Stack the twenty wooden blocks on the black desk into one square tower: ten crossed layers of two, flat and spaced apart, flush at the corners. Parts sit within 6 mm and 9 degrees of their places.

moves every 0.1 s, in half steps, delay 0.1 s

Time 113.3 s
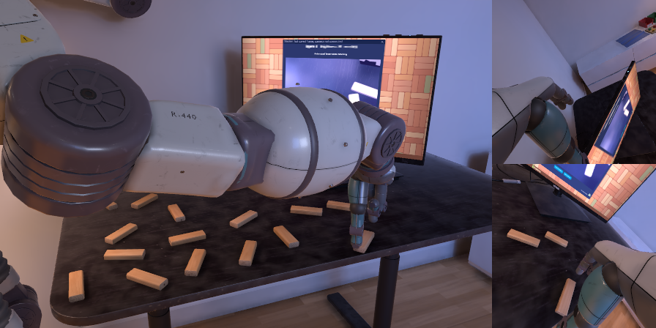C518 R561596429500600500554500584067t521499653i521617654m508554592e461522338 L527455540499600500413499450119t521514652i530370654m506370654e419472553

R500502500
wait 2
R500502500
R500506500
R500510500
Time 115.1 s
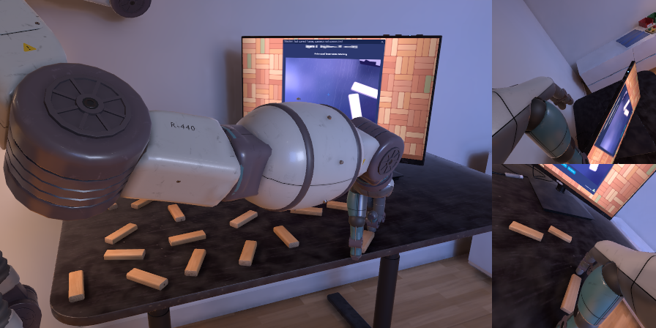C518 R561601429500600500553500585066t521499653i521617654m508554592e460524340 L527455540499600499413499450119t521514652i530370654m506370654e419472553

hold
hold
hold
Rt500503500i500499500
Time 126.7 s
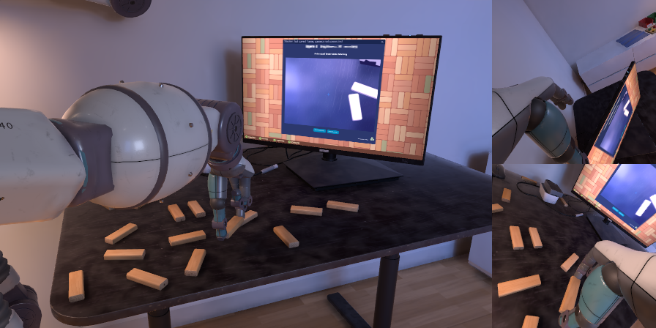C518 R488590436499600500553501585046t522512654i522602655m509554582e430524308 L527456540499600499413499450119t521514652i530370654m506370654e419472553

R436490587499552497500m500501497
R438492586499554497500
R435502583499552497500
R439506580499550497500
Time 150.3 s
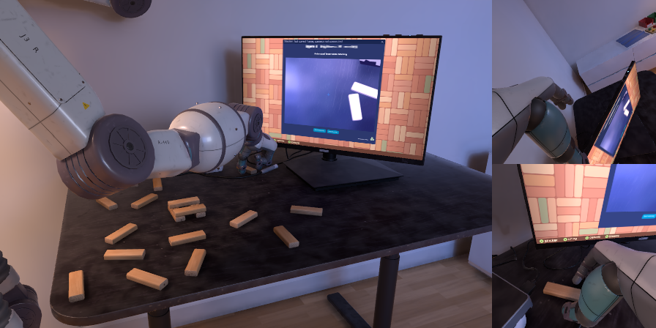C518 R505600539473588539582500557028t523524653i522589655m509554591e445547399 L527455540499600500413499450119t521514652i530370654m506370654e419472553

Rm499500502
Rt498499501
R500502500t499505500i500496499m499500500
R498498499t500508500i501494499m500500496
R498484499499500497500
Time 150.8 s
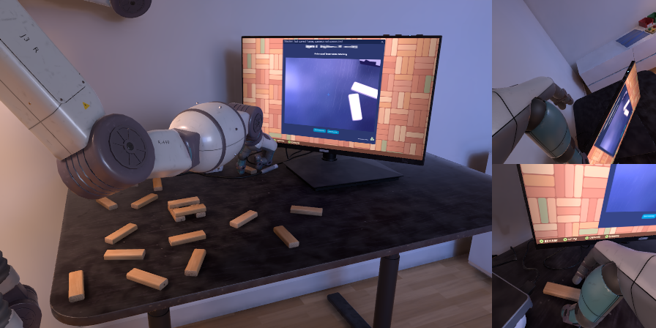C518 R505600539473588539582500557027t522524653i522587654m508554592e445547399 L527455540499600500413499450119t521514652i530370654m506370654e419472553

R497468497495500496500m501500496
R493464489484500490500t499499500i499505501m500500503
R487472483478502485500i499505501m500499504
R490484488484502490500
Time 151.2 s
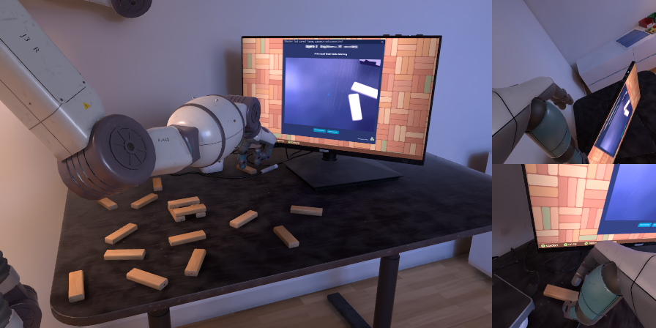C518 R504595537478592533582500557021t522529653i523586654m509554590e445547398 L527455540500600500413499450119t521514652i530370654m506370654e419472553

R495494496493500495500m500500502
Rm500501501
R500502500
hold
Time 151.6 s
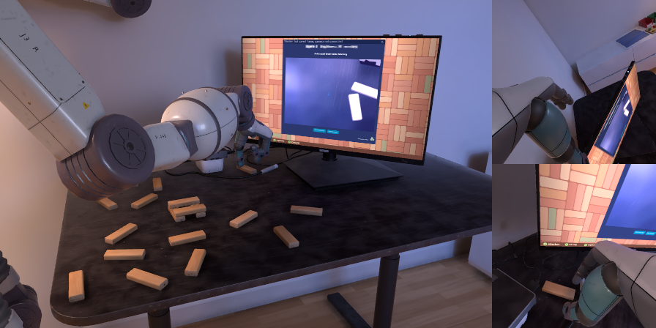C518 R503593536481594528583499556024t521528653i522589655m509554593e445547398 L527455540499600500413499450119t521514652i530370654m506370654e419472553

hold
Rt500498501i500502501
Rt500490502i500508501
Rt500481502i499523501
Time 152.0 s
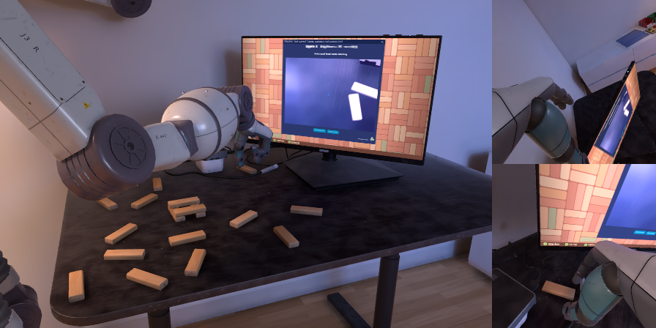C518 R503593535481594528582500557028t521524654i522592656m509554593e446546398 L527455540500600500413499450119t521514652i530370654m506370654e419472553

Rt500469500i499535498
Rt501470498i500527498
Rt500479497
Rt500490497i500506498
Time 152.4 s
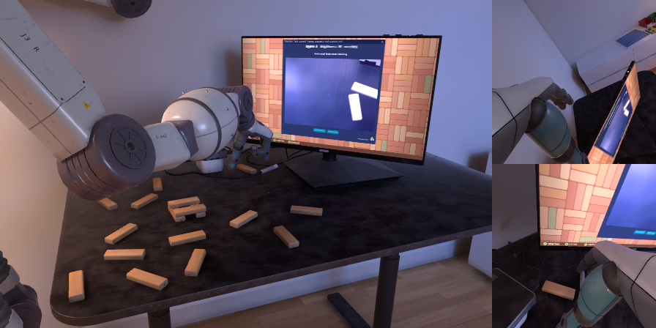C518 R503593535481594528582500557080t522490653i522626654m509554593e446547398 L527455540499600500413499450119t521514652i530370654m506370654e419472553

Ri500504499
hold
hold
Rt500499500
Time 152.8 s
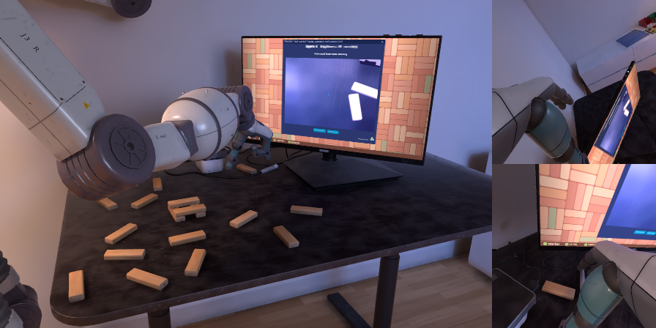C518 R503593535481594528582500557086t521486652i522629653m509554593e446547398 L527455540499600500413499450119t521514652i530370654m506370654e419472553

hold
Rt500510502i500491502
Rt500514502i500487502
Rt500515501i500486501
Rt500511500i500489500
Rt500510500i500490500
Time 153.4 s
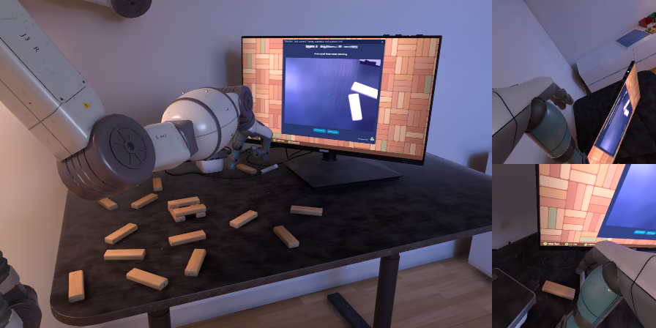C518 R503593535481594528582500557063t522501654i522615655m509554593e445547398 L527455540499600500413499450119t521514652i530370654m506370654e419472553

Rt500509500i500490498
R499500502t500510495i500489492
R500500506t501511488i501490486
R499500508t502510485i503491483
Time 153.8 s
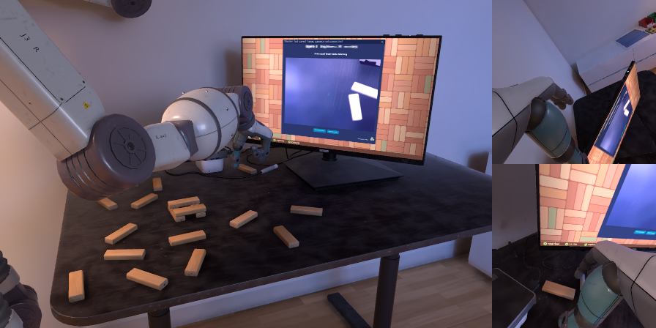C518 R503593536481594528582500557040t522516649i522598647m509554593e445546399 L527455540499600500413499450119t521514652i530370654m506370654e419472553

R499500508t502506487i503491488
R497502508t501506490i501496494
R498504510t500507495i500496499
R498506510t500504497i500498500
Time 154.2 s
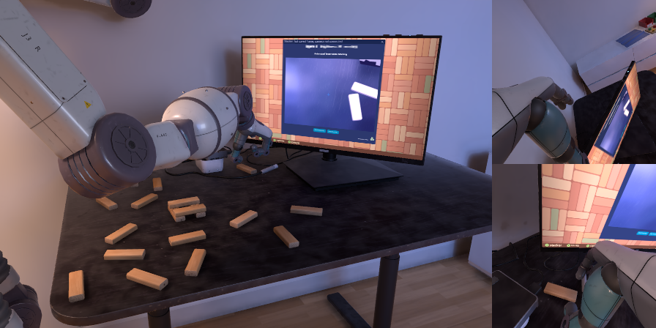C518 R503594538481594528582500557028t524524635i525590635m509554593e445546401 L527455540499600500413499450119t521514652i530370654m506370654e419472553

R498506512
R498508512t500501499
R498508512t501500500
R498508512t500502500i500497500m500500498
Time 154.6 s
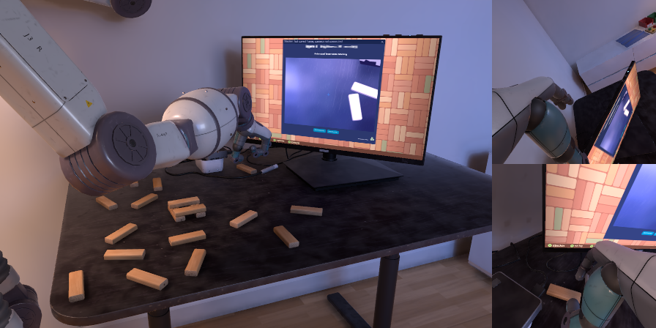C518 R503595540481594528582500557024t524527633i525588635m509554593e445546403 L527455540499600500413499450119t521514652i530370654m506370654e419472553

R498510512t500500501i500499500m500500501
R498510510t500501500m500500501
R498510510i500501500m500500501
R499510508i500501500
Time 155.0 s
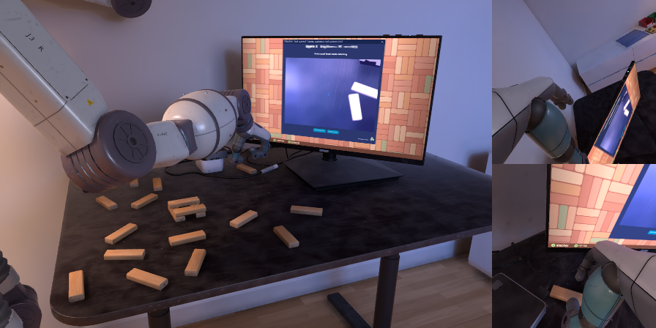C518 R502597543481594528582500557022t524528633i525587635m509554593e444546406 L527455540499600500413499450119t521514652i530370654m506370654e419472553

R497510508
R498510506
R499508504
R499508502
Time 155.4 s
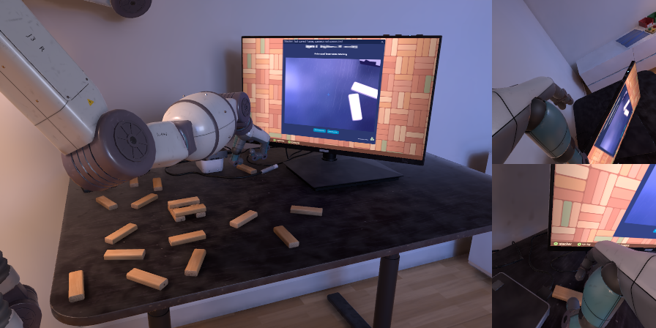C518 R502599544481594528582500557022t524529633i525588635m509554593e444546407 L527455540499600500413499450119t521514652i530370654m506370654e419472553

R500506500
R500506500
hold
R500502500
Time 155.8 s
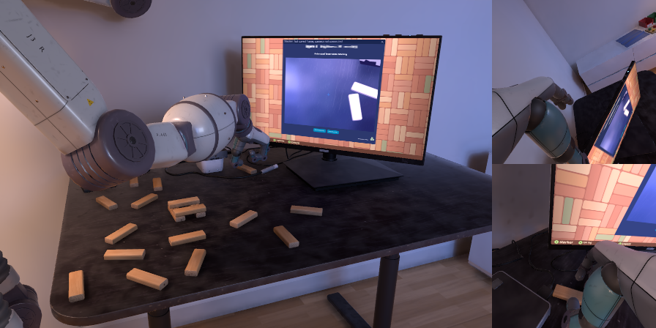C518 R502600544481594528582500557022t524529633i525588635m509554593e443546407 L527455540499600500413499450119t521514652i530370654m506370654e419472553

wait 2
R501502498
R503506499500494500500
R503510497500492500500
R505510498500492500500
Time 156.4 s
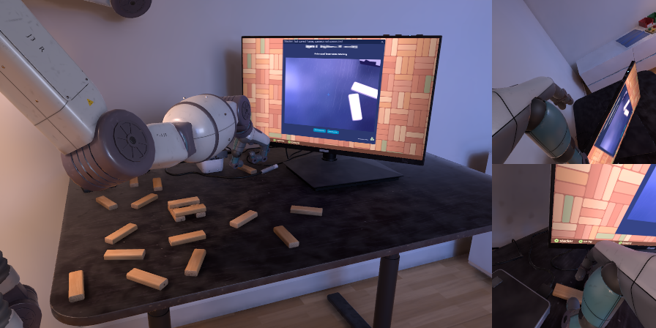C518 R502601544480594528581500559022t524529633i525588635m509554593e445546407 L527455540499600500413499450119t521514652i530370654m506370654e419472553

R502512501
R502510501
R500510500500498500500
R500510500
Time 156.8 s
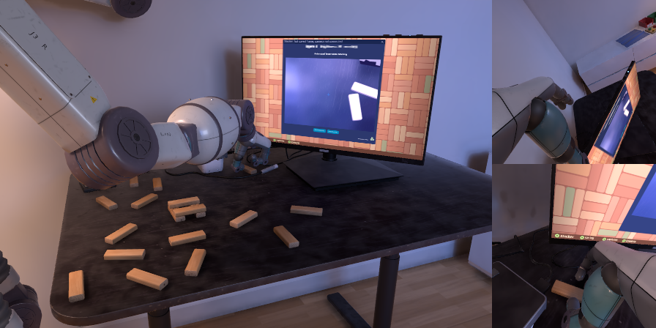C518 R502604544479594527579500561022t524529633i525588635m509554593e445545407 L527455540499600500413499450119t521514652i530370654m506370654e419472553

R500510500
R500510500
R500510500
R500510500
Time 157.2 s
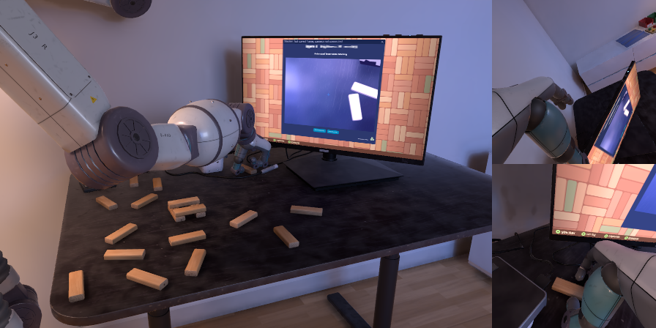C518 R502606544479594527579500562022t524529633i525588635m509554593e445545408 L527455540499600500413499450119t521514652i530370654m506370654e419472553

R500500500
hold
hold
hold
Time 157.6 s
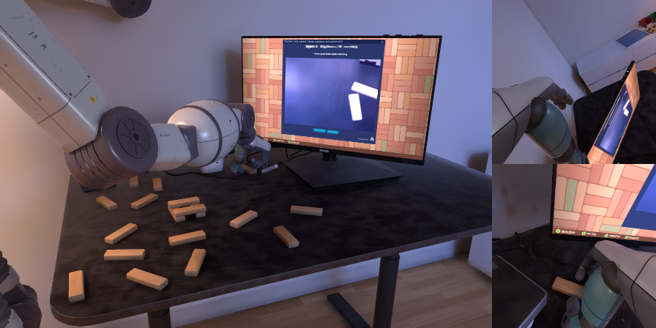C518 R502606544479594527579500562022t525529633i525588635m509554593e445545408 L527455540499600499413499450119t521514652i530370654m506370654e419472553

hold
hold
R500502500t499499500
R500506500501500503500
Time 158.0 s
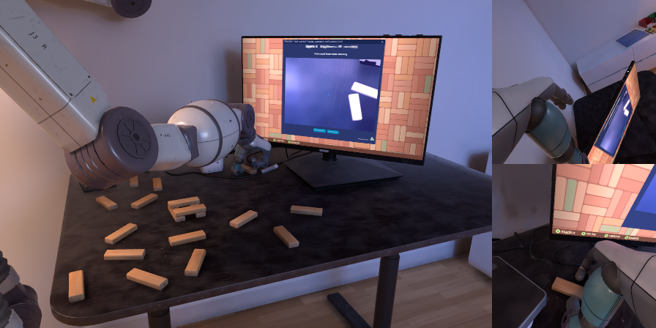C518 R502606544479594527579500562022t525529633i525588635m509554593e445545408 L527455540499600500413499450119t521514652i530370654m506370654e419472553

R500510500
R500500500500500500500
hold
Rt500500501
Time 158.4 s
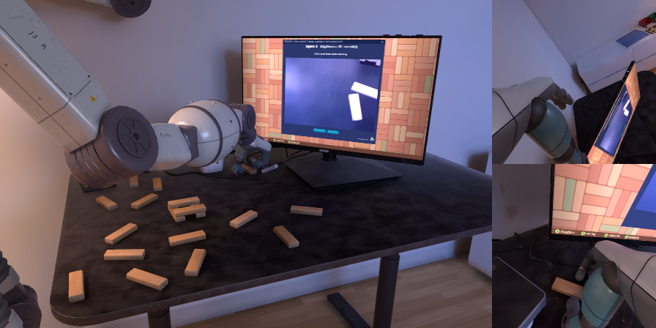C518 R502606544479594527579500561023t524528633i525588635m509554593e445545408 L527455540499600500413499450119t521514652i530370654m506370654e419472553

hold
hold
hold
Rt500502500i500499500
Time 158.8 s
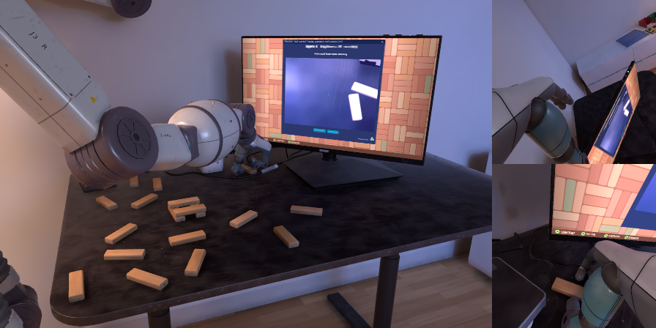C518 R502606544479594527579500561023t524528633i525588635m509554593e445545408 L527455540499600500413499450119t521514652i530370654m506370654e419472553

Rt500505500i500495500
hold
Ri501495500
Rt500502500i501495500
Ri501495500
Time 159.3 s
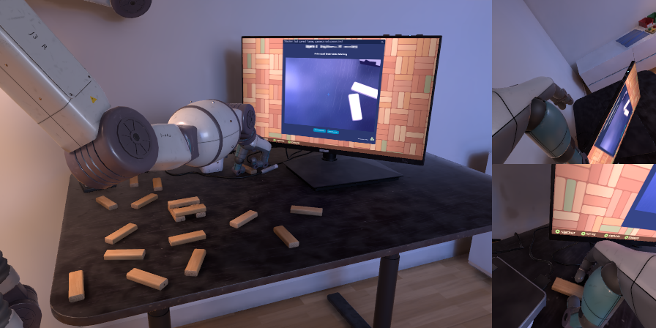C518 R502606544479594527579500561016t524533633i526582635m509554593e445545408 L527455540499600500413499450119t521514652i530370654m506370654e419472553

Rt499502500i500495500
Rt500503500i500495500
Rt499504500i500495500
Rt500499500i500500501
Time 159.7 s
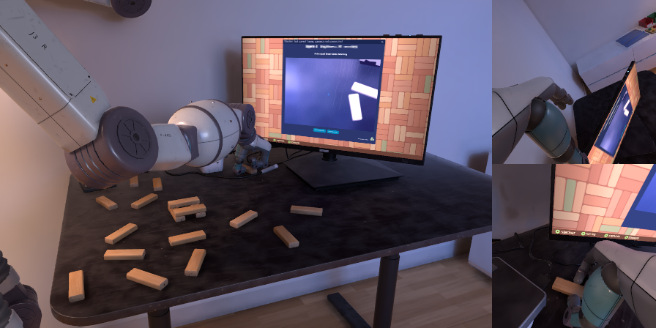C518 R502606544479594527579500561010t524535633i526577635m509554593e445545408 L527455540499600500413499450119t521514652i530370654m506370654e419472553

R500502500t500501499i500499499m500500499
Rt501503499i501497498m500500496
Rt500505498i501495497
R500502500m500500496
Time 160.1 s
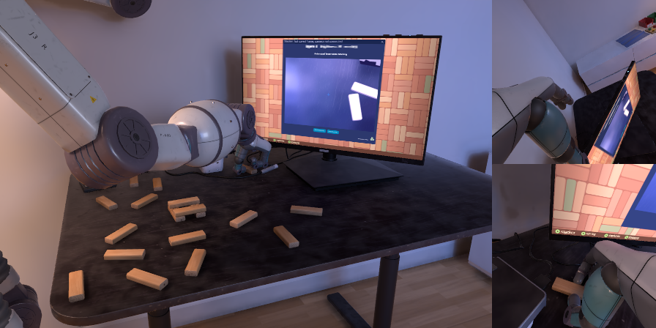C518 R502606544479594527579500561009t525536633i527576635m509554590e445545408 L527455540499600500413499450119t521514652i530370654m506370654e419472553

Rt500505498i501495498m500500496
Rt500505499m500500496
R500502500m500500496
R499504502m500500496
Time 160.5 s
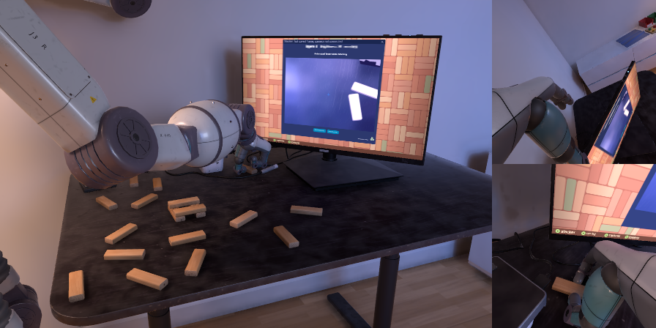C518 R502606544479594527579500561008t524537633i527576635m509555585e445545408 L527455540499600500413499450119t521514652i530370654m506370654e419472553

hold
R500502500m500500496
hold
hold
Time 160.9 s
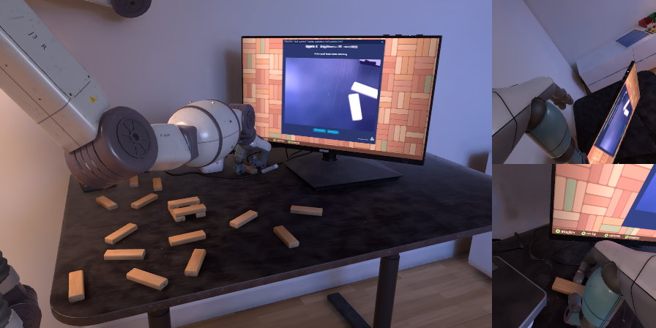C518 R502606544479594527579500561008t524537633i527576635m509555581e445545408 L527455540499600500413499450119t521514652i530370654m506370654e419472553

Rm500501498
R500504500
hold
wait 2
R500490500
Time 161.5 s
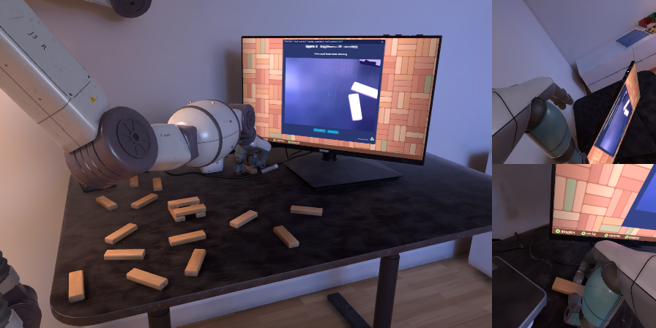C518 R502606544479594527579500561009t524537632i527576635m509556578e445545408 L527455540499600500413499450119t521514652i530370654m506370654e419472553

R500478496
R499470478500502500500
R496470452500504500500
R492476418500506500500t501504499
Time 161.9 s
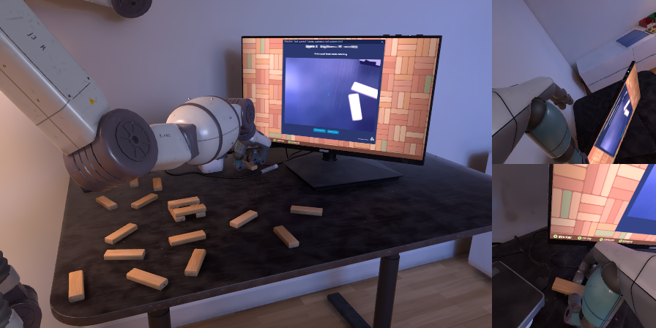C518 R502600539480594527580500560009t524537633i527576635m509556578e445546402 L527455540499600499413499450119t521514652i530370654m506370654e419472553

R486482393499508502500
R478486381501510503500
R468488379499510502500t501505498
R456490383499512502500
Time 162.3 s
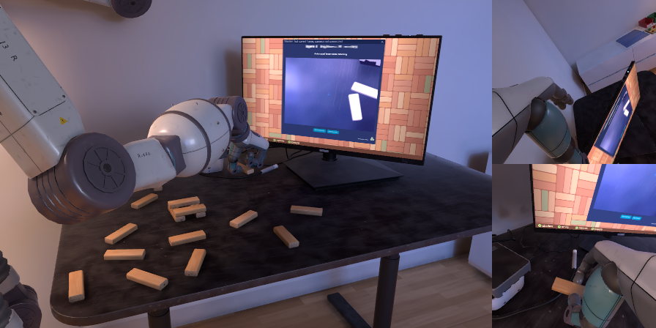C518 R498597515481594529584500554009t524536633i527576635m509556578e438551379 L527455539499600499413499450119t521514652i530370654m506370654e419472553

R445488388499512502500e450510388
R435488393499514502500e441508393
R429488397500516500500e430506400
R423492401499516502500
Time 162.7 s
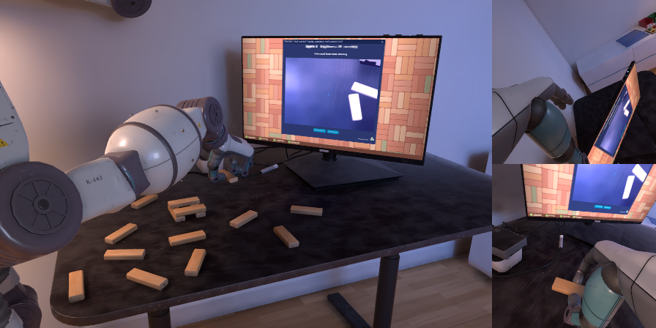C518 R486594492485594532589499545009t524536633i527576635m509556578e425553356 L527455540499600499413499450119t521514652i530370654m506370654e419472553

R426492407499514502500
R438500420497512501500
R452508433497510501500
R472514455
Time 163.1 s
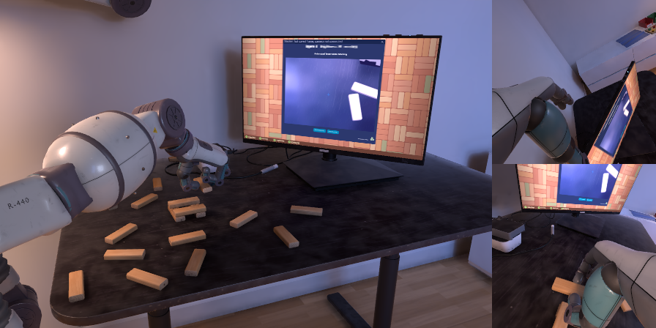C518 R473593474488594533593500536009t524536633i527576635m509556578e410553340 L527455540500600499413499450119t521514652i530370654m506370654e419472553

R487516476500502500500
R496512492t501504499i500496499
Rt501502499i500498499m500500501
Ri500498500m500500502
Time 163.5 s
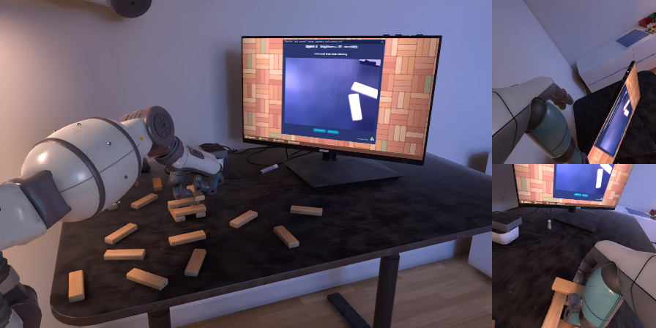C518 R471596471488594533594500535009t524536633i526576635m509556579e407552337 L527455540499600500413499450119t521514652i530370654m506370654e419472553

Rm500499503
R498500499m500499503
R499504497m500500503
R502508494
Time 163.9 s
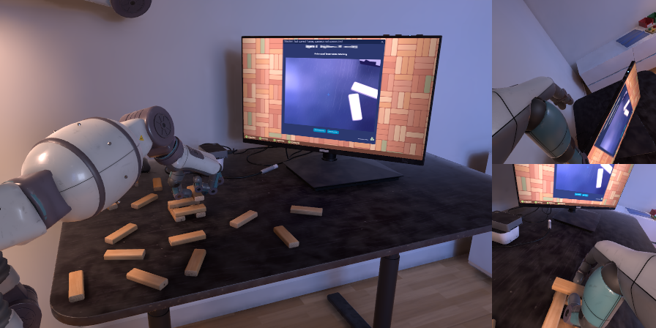C518 R471596471488594533594500535009t525536633i526576636m509555583e407552337 L527455540499600500413499450119t521514652i530370654m506370654e419472553

R503510492 L500500500
R502510494
R501510496
R501510498
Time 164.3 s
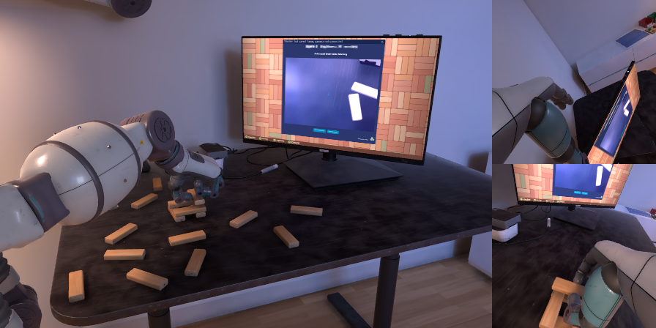C518 R471598470488594533594500535009t525536633i526576636m509555583e407552336 L527455540499600500413499450119t521514652i530370654m506370654e419472553

R501510498
R500508500
R500506500
R500506500
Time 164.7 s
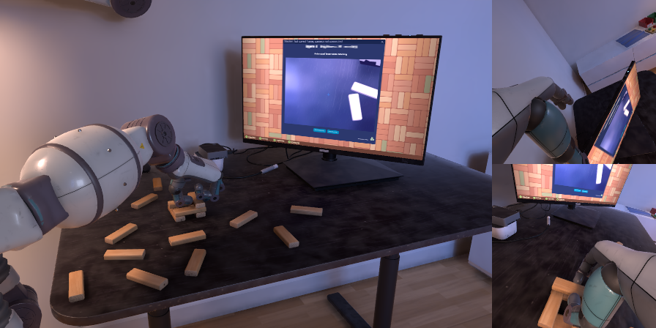C518 R471600470488594533594500535009t525536633i526576636m509555583e406552336 L527455540499600500413499450119t521514652i530370654m506370654e419472553

R500508500
R500498500i501496498
hold
Rm500500499
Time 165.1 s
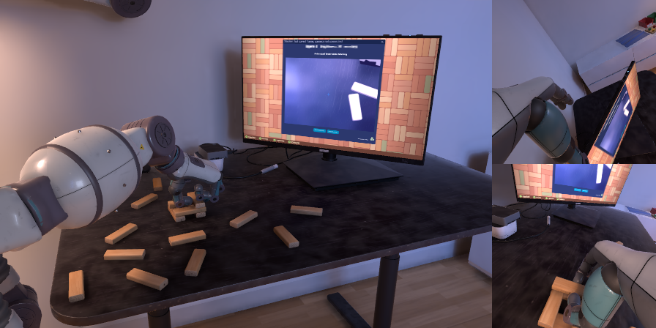C518 R471600470488594533594500535009t525536633i527576635m509555583e406552336 L527455540499600500413499450119t521514652i530370654m506370654e419472553

hold
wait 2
R500502500t500501500i500498499
R500504500t500501500i500499500
Rt500499500i500501500
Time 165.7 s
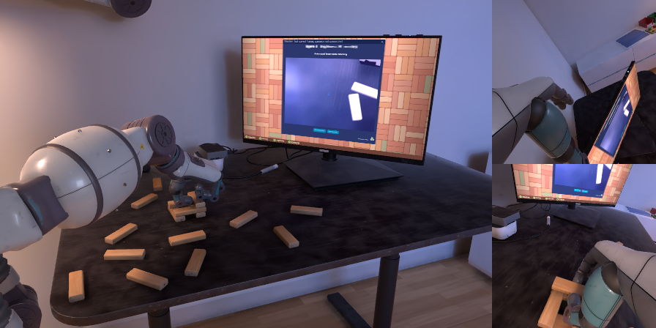C518 R471600470488594533594500535010t525536633i526577636m509555582e406552336 L527455540499600500413499450119t521514652i530370654m506370654e419472553

hold
Rt500498500i500501500
R500498500i500501500
R500492500t500495500i499505500
R500486500t500493500i499510499m500499505
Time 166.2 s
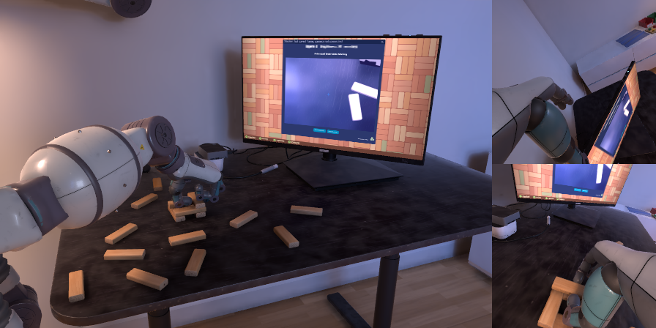C518 R471600470488594533594500535013t525534633i527578636m509555582e406552336 L527455540499600500413499450119t521514652i530370654m506370654e419472553

R500474500t499491502i498511500m500500507
R500464500t499495500m500500507
R500458500t499499500i499503500m500500505
R500458500m500500504
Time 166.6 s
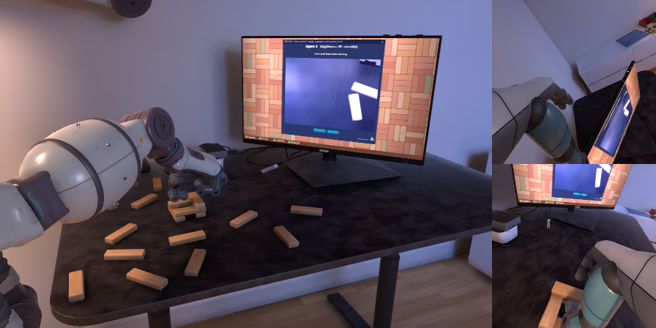C518 R471594470488594533594500535027t524525634i525590636m509555589e407552336 L527455540499600500413499450119t521514652i530370654m506370654e419472553

R500468500
R500478500
hold
R500496500
